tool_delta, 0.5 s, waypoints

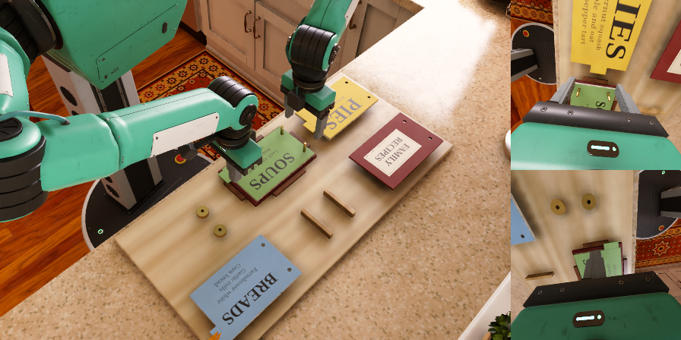R -39 767 532, 1 100 -1, -69 1 73, 0. L 110 770 676, 1 100 0, 69 -1 -72, 78. Base. Camera 1751, 0 82 58, 100 0 0

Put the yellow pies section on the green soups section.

R395500486499500501540 L607501487500500500500 B501500500
